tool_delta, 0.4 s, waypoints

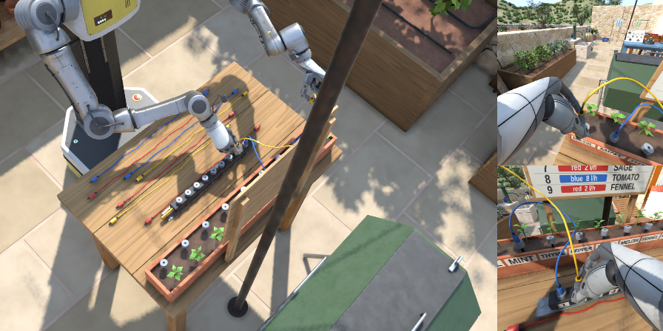R 144 1631 944, 55 82 18, 29 2 -96, 0, tips 18 40 123, 19 63 124, 7 49 67, -11 47 60. L 389 1472 1054, -8 82 -57, -99 0 15, 0, tips 18 -40 122, 19 -63 123, 7 -49 68, -11 -47 60. Base. Camera 1708, 10 88 47, 99 -11 0

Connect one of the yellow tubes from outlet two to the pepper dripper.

R499501501500500500500t502514494i502486493m500500500r500500499 L500500500500500500501t502487494i502512494m500500500r500500500 B500500500
